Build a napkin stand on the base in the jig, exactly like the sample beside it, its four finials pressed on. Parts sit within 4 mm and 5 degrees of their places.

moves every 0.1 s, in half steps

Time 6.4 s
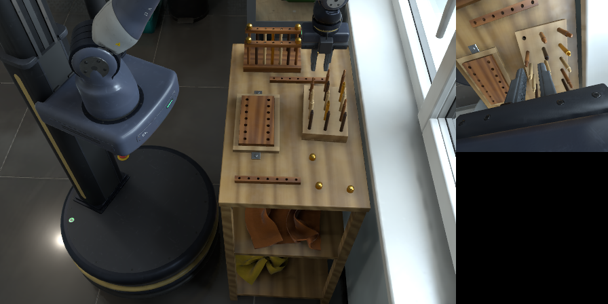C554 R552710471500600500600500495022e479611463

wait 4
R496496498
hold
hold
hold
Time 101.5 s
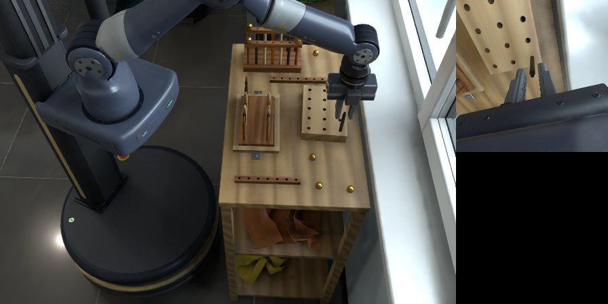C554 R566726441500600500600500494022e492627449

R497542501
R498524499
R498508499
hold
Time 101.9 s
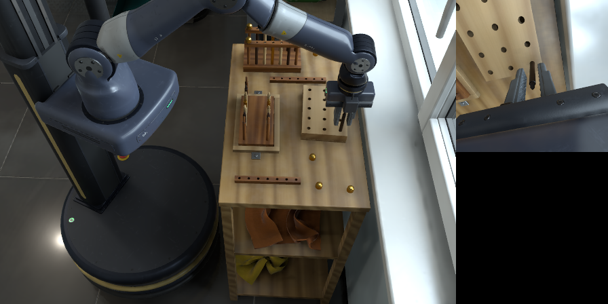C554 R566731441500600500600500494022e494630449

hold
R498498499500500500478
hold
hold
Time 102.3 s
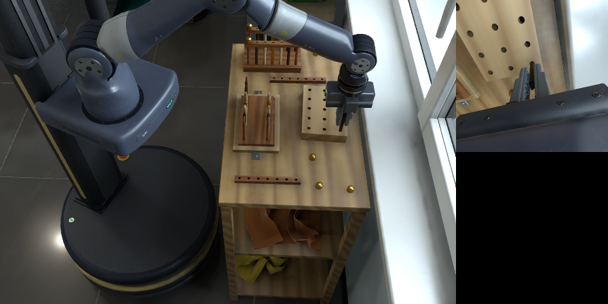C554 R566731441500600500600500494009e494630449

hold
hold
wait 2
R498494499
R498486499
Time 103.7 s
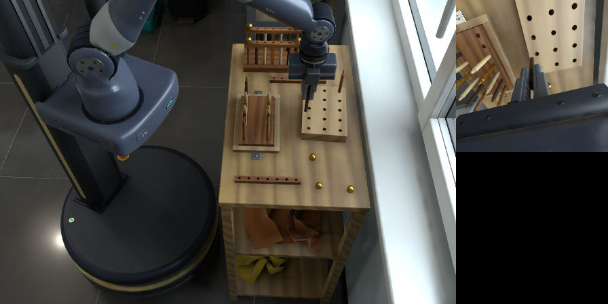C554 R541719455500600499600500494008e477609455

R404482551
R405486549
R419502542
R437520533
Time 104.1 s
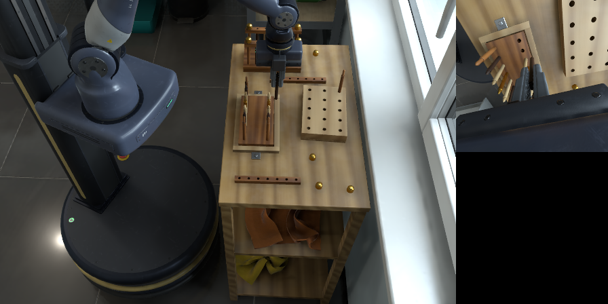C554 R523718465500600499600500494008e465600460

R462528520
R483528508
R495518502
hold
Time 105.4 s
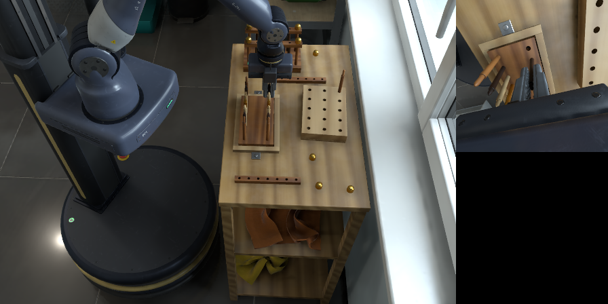C554 R519730467500600500600500494008e470604462

hold
R498510499
R498518499501500498514
R498514499
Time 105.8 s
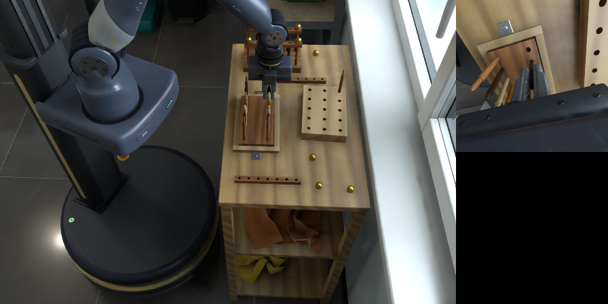C554 R519732467500600500600500494013e471604462

hold
hold
hold
R498492499
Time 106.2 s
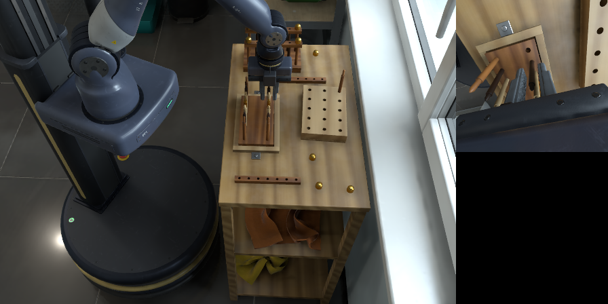C554 R519732467500600500600500494022e472605462

R498484499
R498466499
R500446500
R503426499
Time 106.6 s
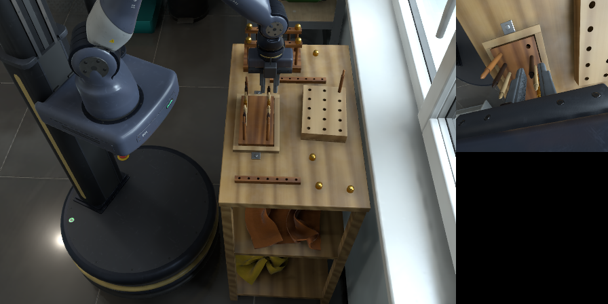C554 R520723467500600500600500494022e467601462

R508420502
R534428507
R563446511
R586476515
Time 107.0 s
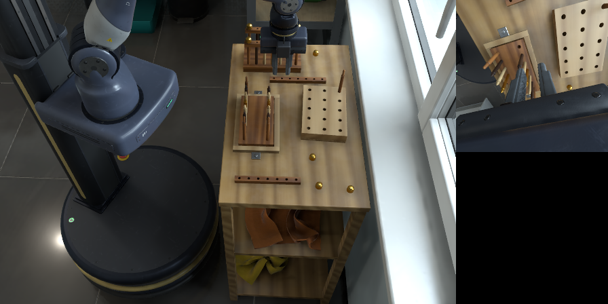C554 R529710469500600500600500494022e463598461

R593500518
R596512520
R597512518
R595512517
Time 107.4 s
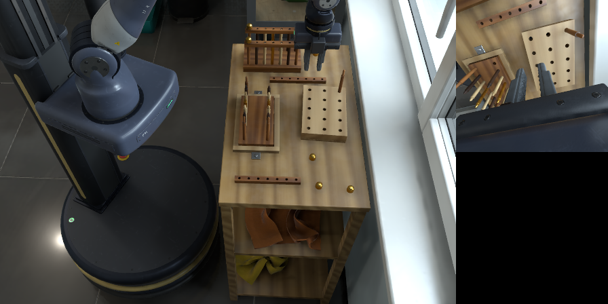C554 R551712473500600500600500494022e477609464

R593512518
R583512516
R571512513
R547512508
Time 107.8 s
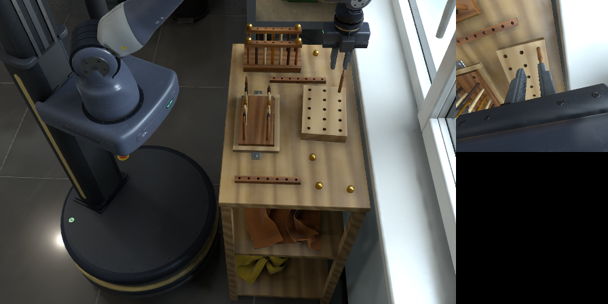C554 R567715476500600500600500494022e490624466

R528512506
R512506503
R502502501
hold
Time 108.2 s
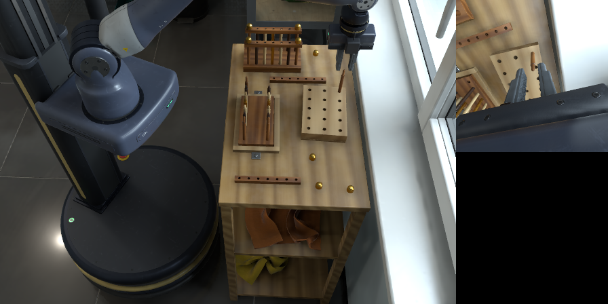C554 R571717477500600500600500494022e493628467

hold
hold
hold
R499520497
R500544496
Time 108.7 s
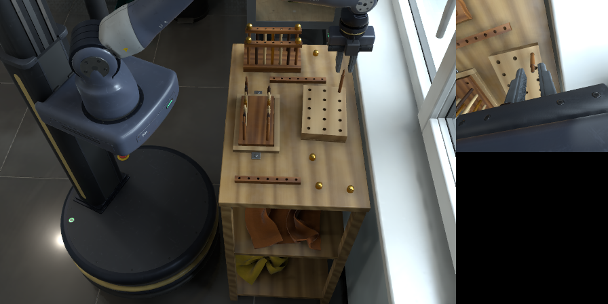C554 R571720477500600500600500494022e493629467

R499558497
R496556498
R498540499
R498524499
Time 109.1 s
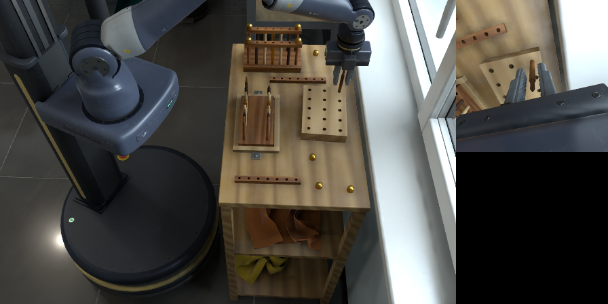C554 R571730477500600500600500494022e496634467

R498508499
hold
R498498499
R498498499500500500478
hold
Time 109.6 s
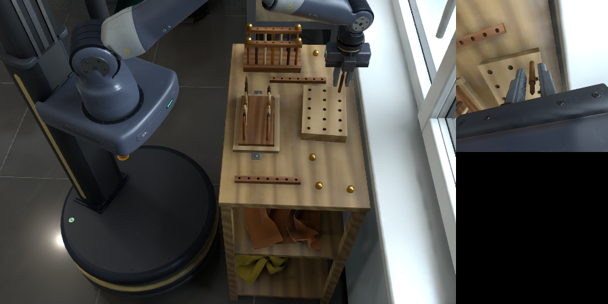C554 R571731477500600500600500494020e496635467

hold
hold
hold
hold
R497496501
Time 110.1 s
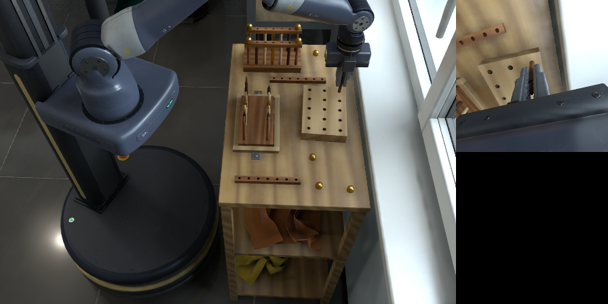C554 R571731477500600500600500494008e496635467

R497492501
R498476499
R498450499
R479448497
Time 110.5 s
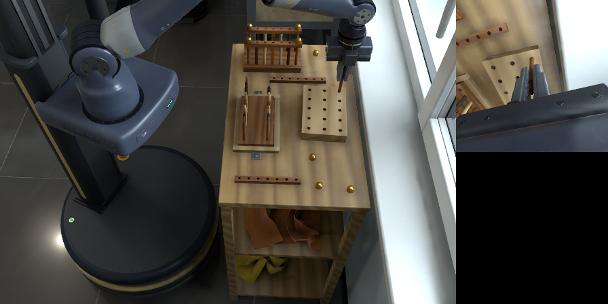C554 R571726477500600500600500494008e495632467

R443470496
R415492494
R405498492
R403498491
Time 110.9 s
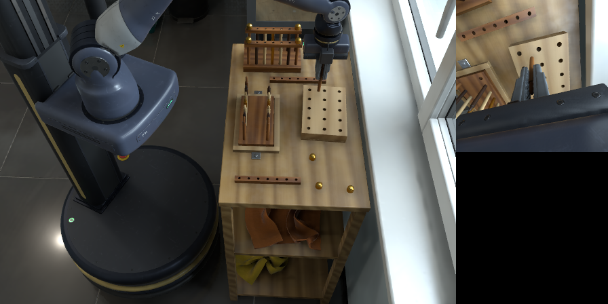C554 R553723475501600500600499494008e485618466

R404498493
R402498493
R403498491
R409498491
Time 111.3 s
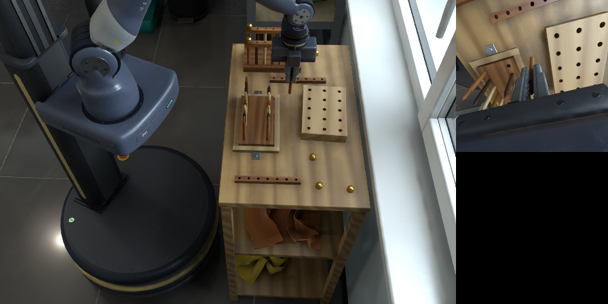C554 R532723474501600500600499494008e474607465

R421498495
R436498495
R456498495
R473498496
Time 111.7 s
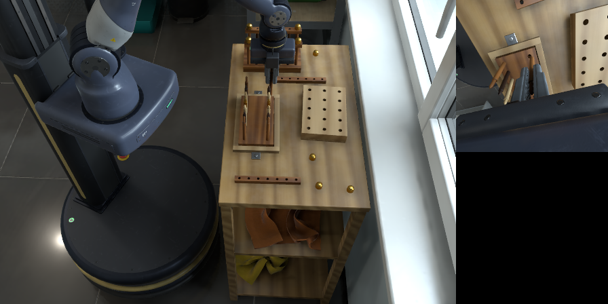C554 R521723473500600500600500494008e466601464

R487498499
hold
hold
R499516497
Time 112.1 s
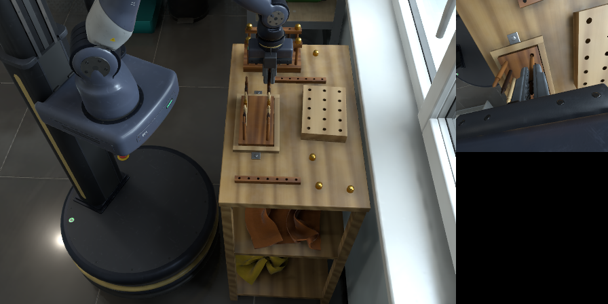C554 R520723473500600500600500494008e466601464

R499532497
R497534497
R499522497
R498512499
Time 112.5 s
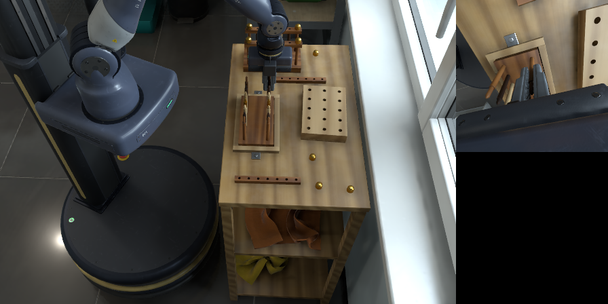C554 R520729472500600500600500494008e470603465

hold
R498498499
hold
R498500499
R498510499
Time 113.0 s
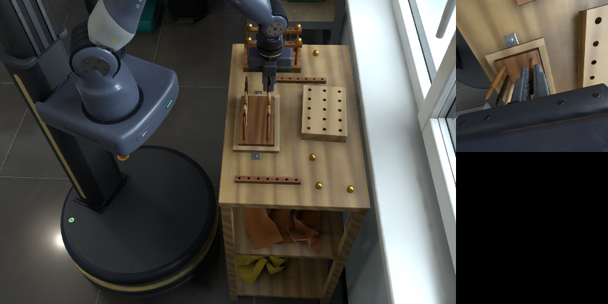C554 R520730473500600500600500494008e470604465

R498518499500500500514
hold
R498504499
hold
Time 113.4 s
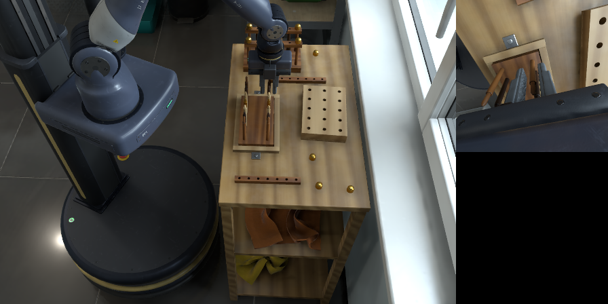C554 R520732473500600500600500494022e472605465

R498498499
R499492497
R499484497
R500464500
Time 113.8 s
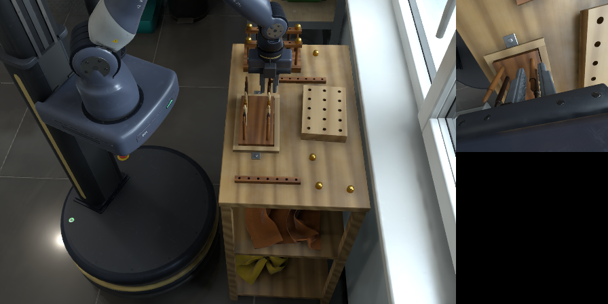C554 R520730472500600500600500494022e471604465

R498448499500496500510
R498442499500484500500
R498444499500470500500
R502446501500464500500
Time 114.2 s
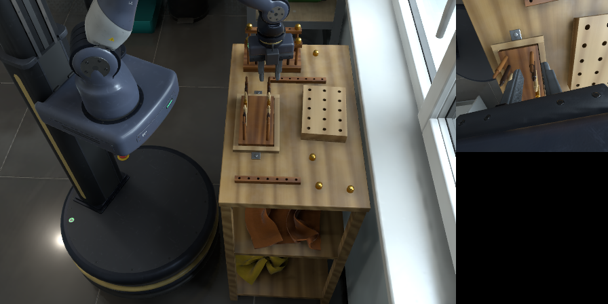C554 R520718473500600500600500509032e464599464

R507446503500462500500
R520462514500462500500
R532482521500462500500
R539508525500462500500
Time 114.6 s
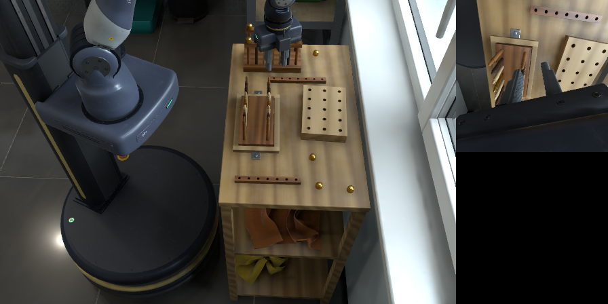C554 R524712475500600500594500534032e462598464

R539524525500462500500
R539532525500464500500
R539534525500464500500
R537536524500462500500
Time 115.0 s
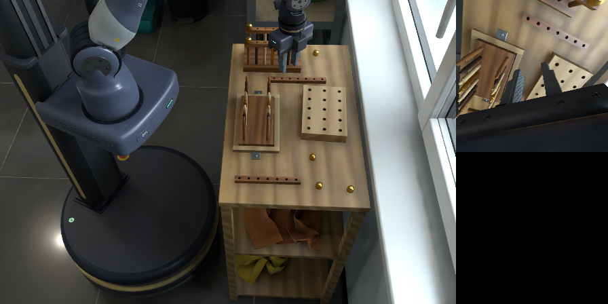C554 R534719482500600499579501561032e471605468

R537534524500462500500
R537534526501464498500
R537534526501464498500
R537534524500462500500
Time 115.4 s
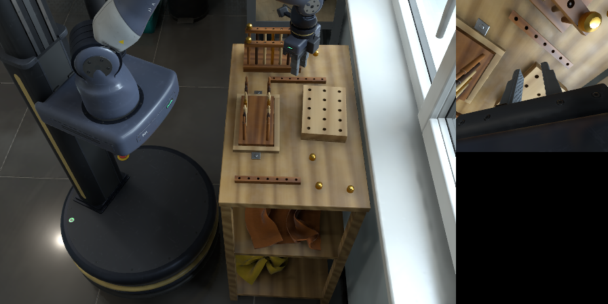C554 R543727487500600500559500581032e479613472

R537534524500462500500
R537534524500462500500
R536532523501464498500
R532530521501464498500
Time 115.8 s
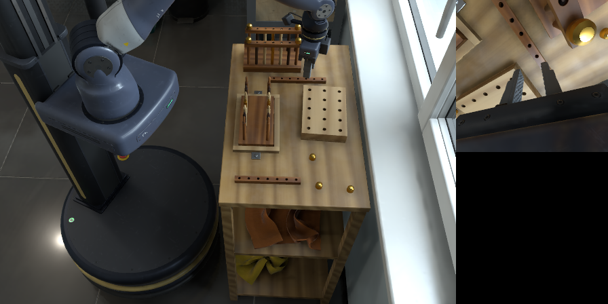C554 R551734493500600500534500594032e487622475

R528524520500462500500
R520516514500462500500
R512510508501466498500
R504504502501478498500
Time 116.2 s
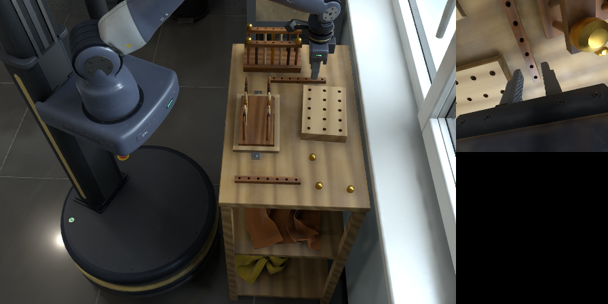C554 R555738495500600500508500600032e490629477

R500500500
hold
hold
R499512497500502500500
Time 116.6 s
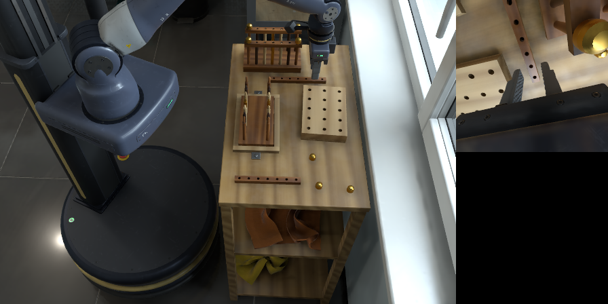C554 R555738495500600500507500600032e491629477

R500526496
R500532496500502500500
R499528497
R498518499
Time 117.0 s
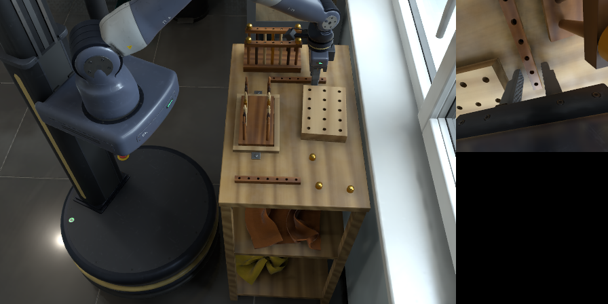C554 R556745495500600500508500600032e493633478

R498510499
R498504499
hold
hold
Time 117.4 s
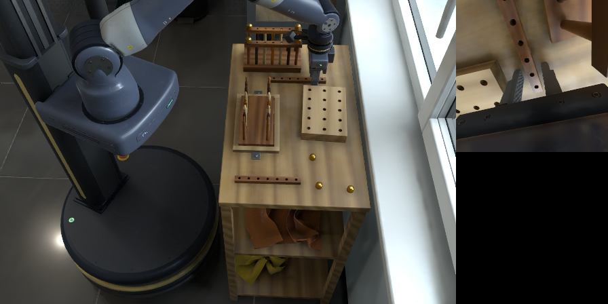C554 R556746495500600500508500600032e493634478

R498498499500500500468
hold
hold
hold
